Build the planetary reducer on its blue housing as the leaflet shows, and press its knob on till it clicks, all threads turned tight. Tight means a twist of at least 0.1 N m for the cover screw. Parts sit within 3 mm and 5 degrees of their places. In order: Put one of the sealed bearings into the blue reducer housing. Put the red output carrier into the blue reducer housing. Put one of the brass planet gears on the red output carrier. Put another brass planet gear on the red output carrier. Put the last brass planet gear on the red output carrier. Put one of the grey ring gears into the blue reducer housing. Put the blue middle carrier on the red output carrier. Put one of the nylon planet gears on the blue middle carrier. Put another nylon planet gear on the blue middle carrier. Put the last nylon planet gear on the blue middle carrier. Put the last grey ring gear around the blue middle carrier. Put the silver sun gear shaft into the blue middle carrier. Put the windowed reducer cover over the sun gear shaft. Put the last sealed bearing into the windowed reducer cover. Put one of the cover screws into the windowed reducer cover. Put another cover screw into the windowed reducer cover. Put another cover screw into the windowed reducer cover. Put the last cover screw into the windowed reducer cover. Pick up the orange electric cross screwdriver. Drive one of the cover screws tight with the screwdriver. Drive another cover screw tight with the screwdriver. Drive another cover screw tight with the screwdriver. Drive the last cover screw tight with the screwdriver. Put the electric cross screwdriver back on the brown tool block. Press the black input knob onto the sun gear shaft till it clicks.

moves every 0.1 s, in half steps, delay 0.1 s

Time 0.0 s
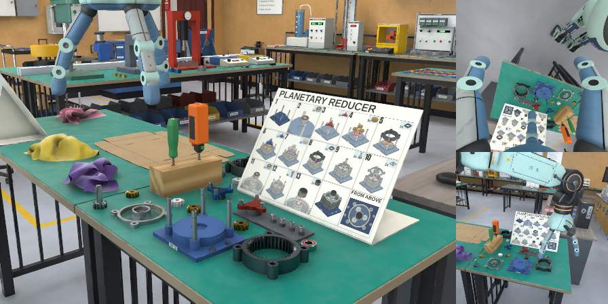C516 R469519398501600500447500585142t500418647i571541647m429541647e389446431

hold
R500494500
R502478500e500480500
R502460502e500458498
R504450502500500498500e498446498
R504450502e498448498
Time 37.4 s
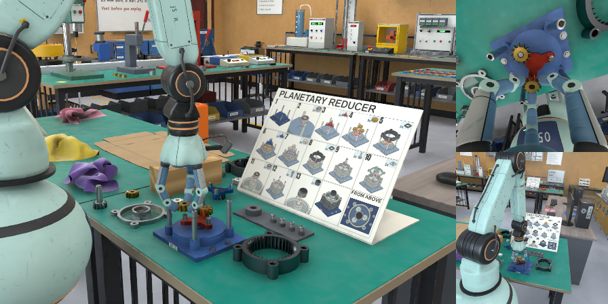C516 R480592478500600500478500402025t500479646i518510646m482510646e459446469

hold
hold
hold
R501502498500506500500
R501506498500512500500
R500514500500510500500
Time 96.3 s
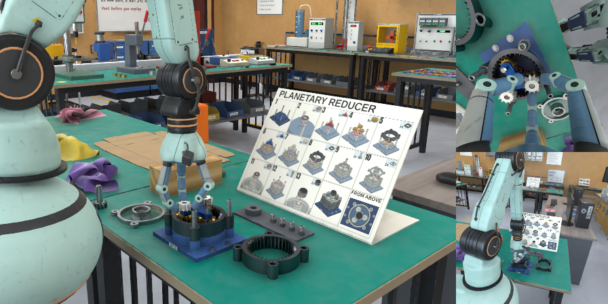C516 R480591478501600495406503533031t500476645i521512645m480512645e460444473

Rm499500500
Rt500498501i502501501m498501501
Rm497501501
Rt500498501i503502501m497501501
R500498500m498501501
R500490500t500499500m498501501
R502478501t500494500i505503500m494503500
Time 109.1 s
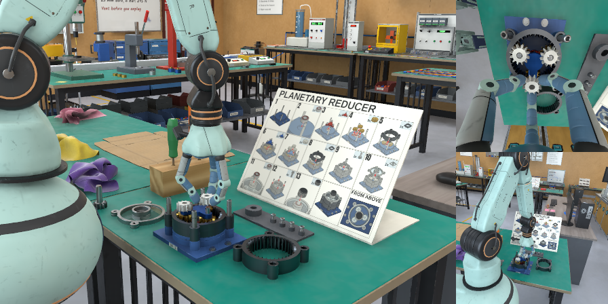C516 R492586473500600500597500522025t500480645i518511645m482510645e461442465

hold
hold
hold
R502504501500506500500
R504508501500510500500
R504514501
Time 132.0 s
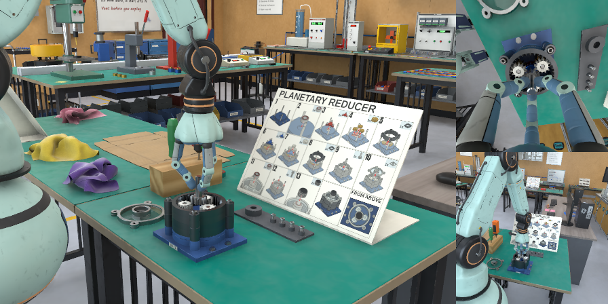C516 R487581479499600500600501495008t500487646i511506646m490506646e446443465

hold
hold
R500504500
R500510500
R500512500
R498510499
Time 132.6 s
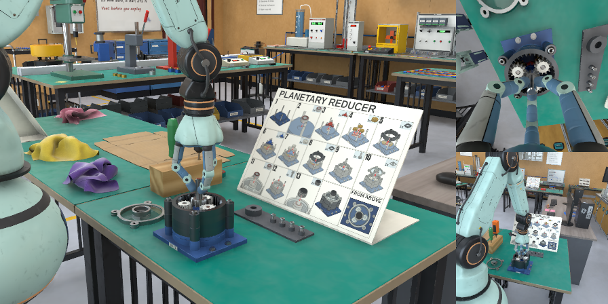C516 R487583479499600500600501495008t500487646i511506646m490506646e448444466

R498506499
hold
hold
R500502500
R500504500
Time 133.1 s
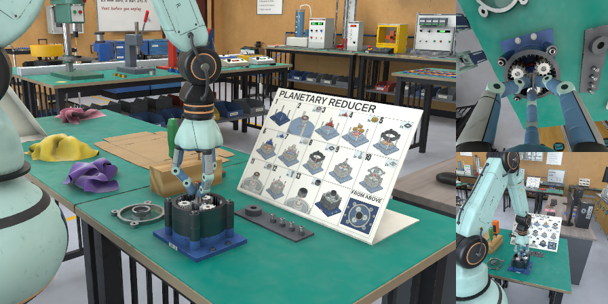C516 R487584479499600500600501495008t500487646i511506646m490506646e449445466

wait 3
Rt500515492i480488487m518489488
Rt500505498i493496497m507496497
R500502500t500499500i501500500m499501500
Rt500497500i503502500m498502500
Rt500495500i504502500m496502500
Rt500487500i511507500m488507500
Rt500490500i510506500
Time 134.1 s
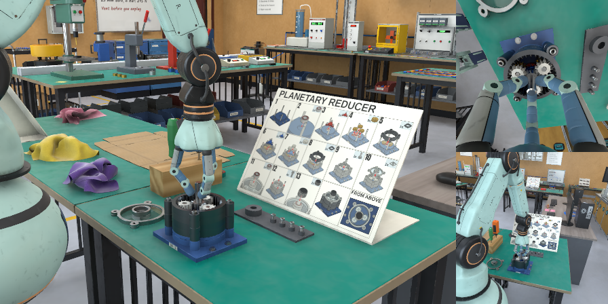C516 R487584479499600500600501495017t500482646i514508646m487508646e449445466

Rt500494500i507504500m492504500
Rm497502500
hold
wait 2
R500492500
R500482500
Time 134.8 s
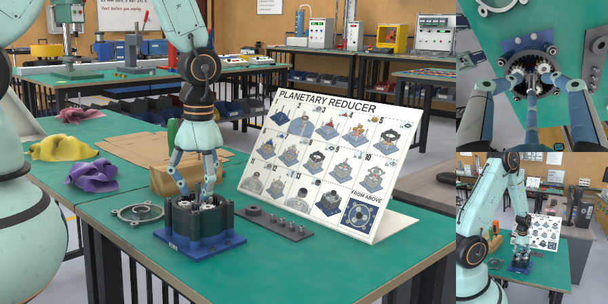C516 R487584479499600500600501495036t500474646i523513647m477513646e449445466

R500470500
R500464500
R500468500
R500480500
R500490500
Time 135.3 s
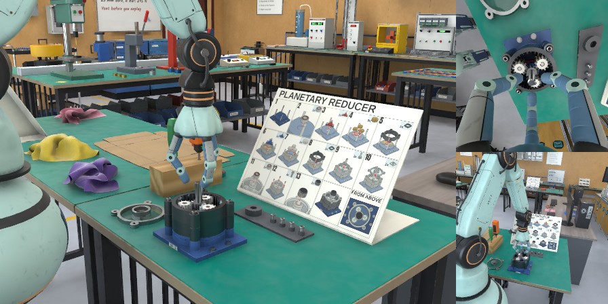C516 R487577479500600501600500495036t500474646i523513647m477513646e443441464

hold
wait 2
Rt500497501i502501501m498501501
Rt500484504i514508504m486508504
Rt500468505i531518505m469518505
Rt500454500i540523500m459524500
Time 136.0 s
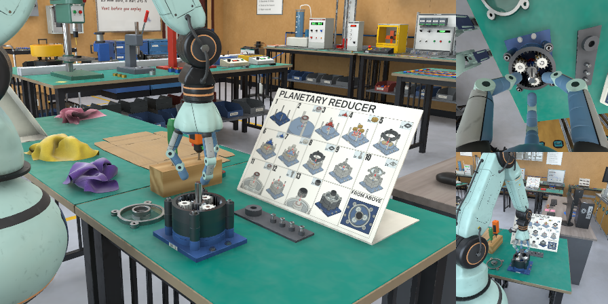C516 R487576479499600500600501495045t500469648i526515648m474515648e443440464

Rt500460497i535520496m465520496
Rt500477496
Rt500489497
hold
Ri501501499
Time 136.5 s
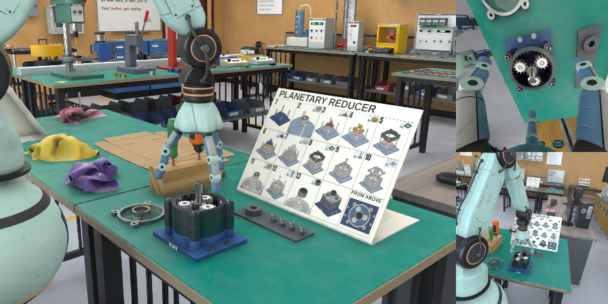C516 R487576479499600500600501495142t500419647i570540647m430540647e443440464

R500498500t500513500i490495500m510494500
R500492500
R497486503500498500500t500511499i491495499m509495499
R492480506t500507499i492495499m508495499
R482480514500498500500t500506499i491495499m509495499
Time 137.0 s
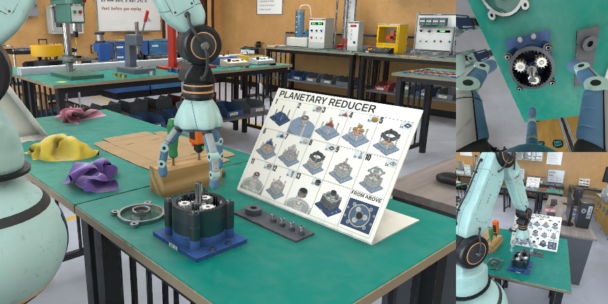C516 R487574480500600501600500496123t500430647i560535647m440535647e441440463

R471484523500496500500t500505500i490494500m510494500
R460492533t500506500i490494500m511494500
R454502539498494501500t500507500i489494500m511494500
R446510545498492501500t500508500i490494500m511494500
R441518550499492502500t500508500i490494497m511494496
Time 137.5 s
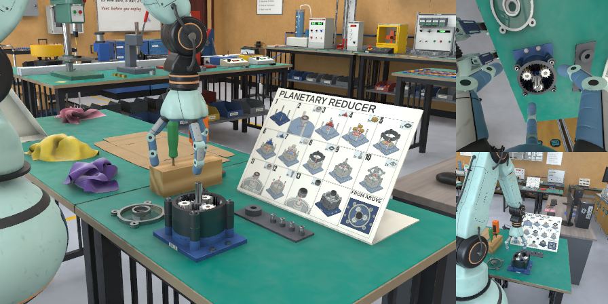C516 R478571487499600500600501499095t500440646i546527647m454526647e435437465

R438524552499492502500t500509500i490494493m510494492
R440530552498492501500t500509500i492495492m506496494
R443538551498492501500t500510499m504498494
R448548546499492502500t500512493i496498495m503498495
R454554539499492502500t500512490
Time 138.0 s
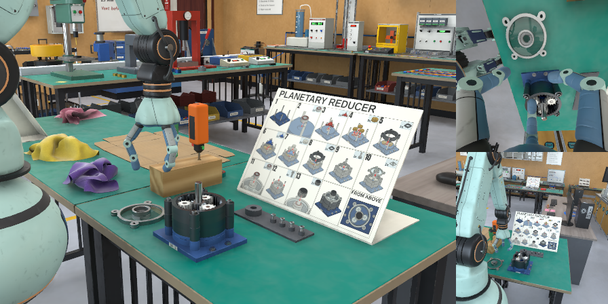C516 R463578501499600497600501507064t500454646i532518639m468519639e433439475

R460560533499494502500t500508496i497498499m503498499
R468560525499496502500t500507500i490494495m510494495
R477556516499496502500t500499500i500500499m500500499
R485546510t500501496i501501500m499501500
R491538504t500499495i505503501m495503502
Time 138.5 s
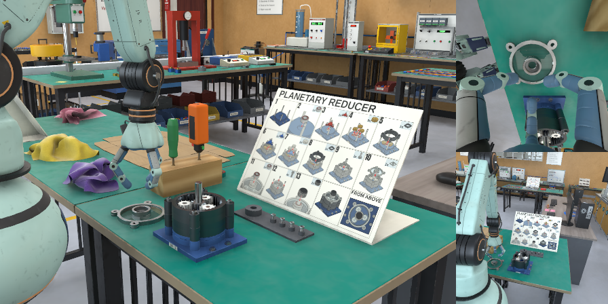C516 R453594509498600495599503512043t500467640i524514634m476514633e437449490

R496530501
R499520502
R499510502
hold
hold
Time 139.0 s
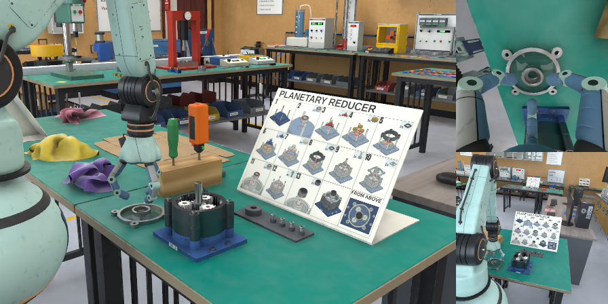C516 R452601510497600495599503512051t500466635i529517635m471517635e440454495

hold
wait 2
R500510500500498500500
R501522498
R501534498
R500540500
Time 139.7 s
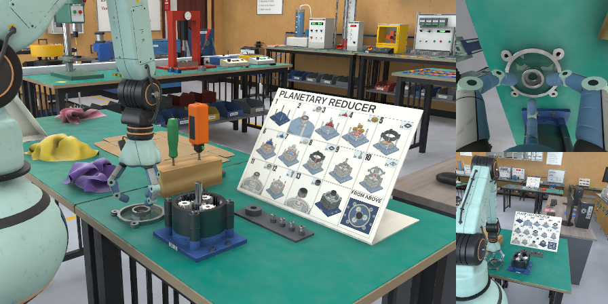C516 R452603510498600495599503513051t500466635i529517635m471517635e441456497

R500536500
R500524500
R498512499
Rt500511498i495497500m509495498
hold
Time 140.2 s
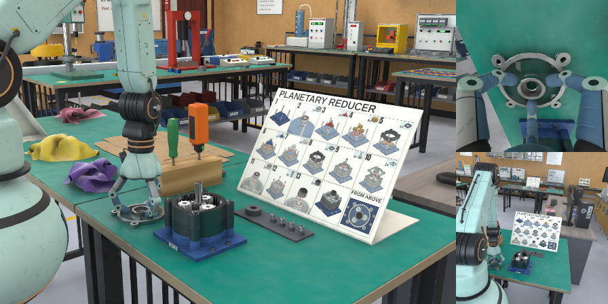C516 R452610510498600496599503513051t500466635i528516633m471517634e444462501

hold
Rt500495500i500500501m501499499
Rt500498499i496497499m505496497
Rt500502498i492495497m510494495
Rt500506497i489494495m512493493
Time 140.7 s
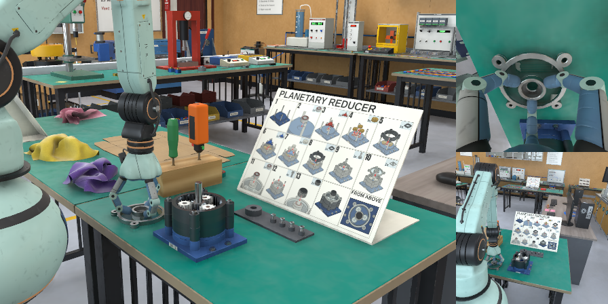C516 R452611510498600496599503513041t500470633i525514631m476514633e444462501

Ri490495496
hold
hold
R500494500
R500482500m511495495
R502460499
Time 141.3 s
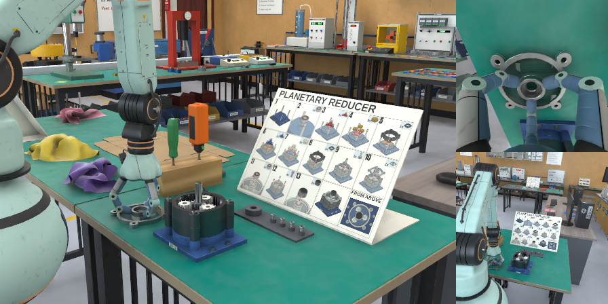C516 R452610510498600496599503513038t500471633i523513631m477512632e444462501

R505438495
R517418484
R532406474
R548406461
R559410452
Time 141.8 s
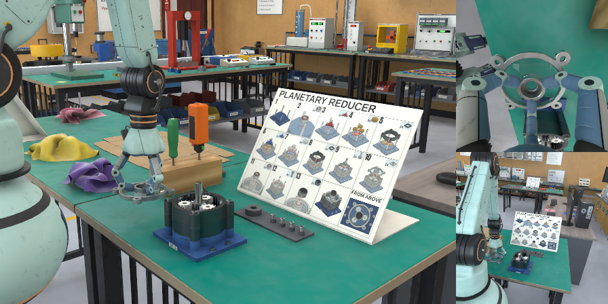C516 R455593506498600496599503513039t500471633i524513631m477513632e438448488

R569420444
R577432438
R582444433498502499500
R580458435
R574476441
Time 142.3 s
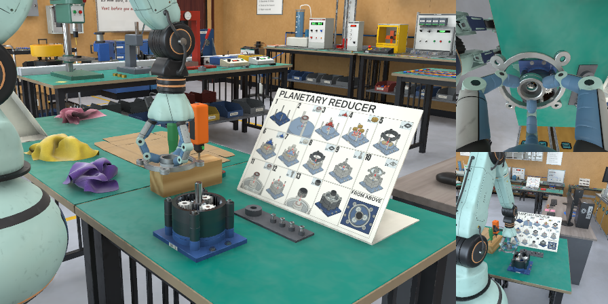C516 R474573491497600496599503513038t500471633i524513631m477513632e434438468

R561494452
R542516466
R522532481
R510534492500500500500
R502524499
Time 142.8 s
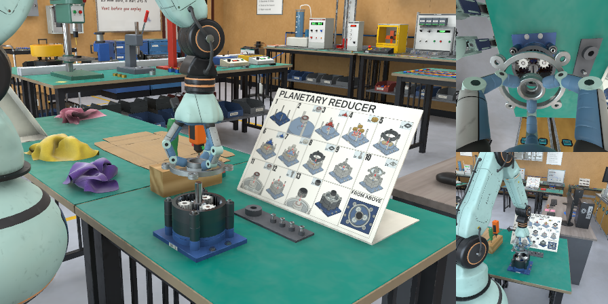C516 R487573479497600496599503512038t500471633i524513631m477513632e441440464

R500512500
hold
hold
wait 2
R500504500500502500500
R501508498502504501500
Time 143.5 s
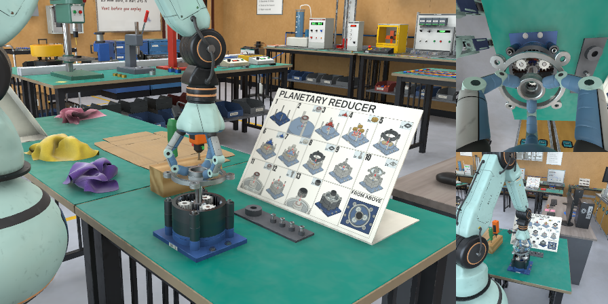C516 R488576479497600496599503512038t500471633i524513631m477513632e444442465

R501512498
R500516500
R498516499500502500500
R498512499
Ri489496495
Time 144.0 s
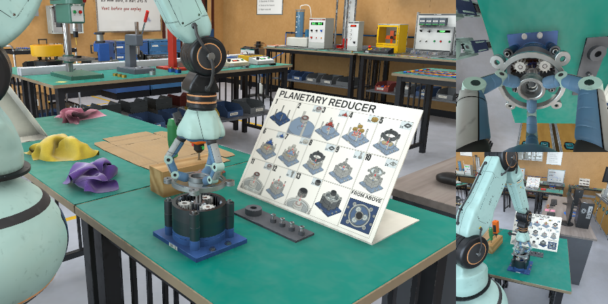C516 R488580479497600497599504510038t500471633i524513631m477513632e447444466

hold
hold
R500508500
R500520500
R500530500
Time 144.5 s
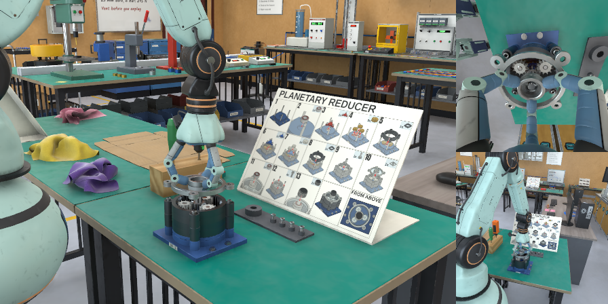C516 R488582479497600497599503510038t500471633i524513631m477513632e448444466

R500534500
R500530500
R499522502
hold
R500504500
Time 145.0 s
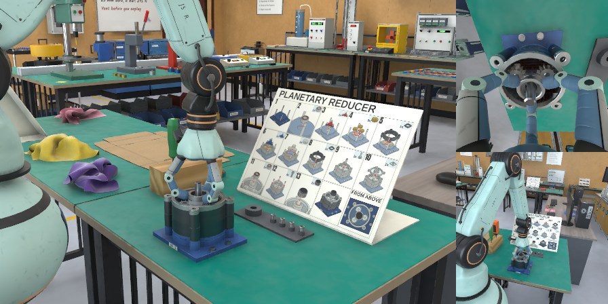C516 R488589479497600497599503510038t500471633i523512631m477512632e453449469

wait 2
R500500500500500500500
R500498500t500504499i492497497m507496497
R500498500t500501499i497499499m503498499
R500498500t500499500i501500500m499500500
Rt500497500i502501500m498502500
Rt500496501i503502501m497502499
hold
Rm498501500
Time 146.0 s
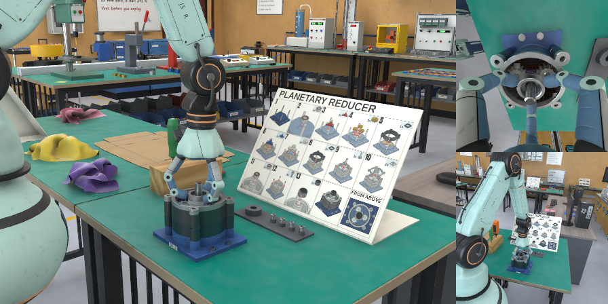C516 R488589479497600497599503510044t500467633i526513631m475514632e453449468

hold
Ri501501501
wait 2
R500490500
R500478500t500502499i500501501m500501500
R500458500t500505498i496499499m504499499
R501438504t500508497i492496496m507496497
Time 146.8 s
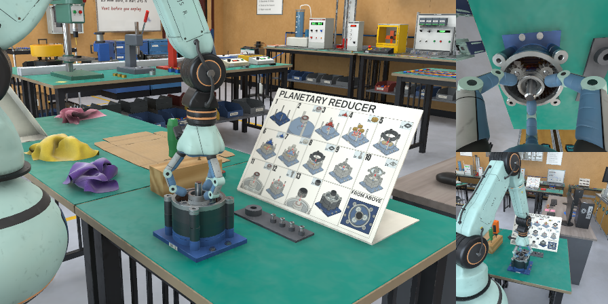C516 R488587479497600497599503510048t500466634i527515633m473515632e451447468

R505420520500502500500t500502500i498499499m501499500
R508410538500504500500t500503499i496498499m503498499
R516412564500504500500t500498501i504503502m496502502
R522426585500506500500i504502502
R528444601500508500500
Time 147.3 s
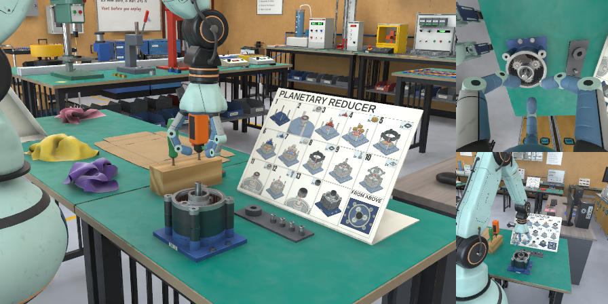C516 R489565487498600497600502508037t500472632i522513631m477513631e438438465

R530460610500508500500m499501501
R533474615502508501500
R534482617502508499500
R539488616502508499500
R539494614502508499500
